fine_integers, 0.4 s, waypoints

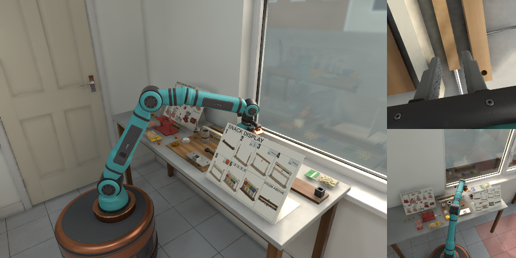R 864 -149 56, -6 17 -98, 95 30 0, 29. Base. Camera 158 -1376 779, 28 86 -42, 95 -31 -2
86404,-14899,5617,-17698,-24148,-1522,2904,0,0,0

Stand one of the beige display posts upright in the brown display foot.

86117,-14632,1419,-17698,-24172,-1526,2903,3,-1,0
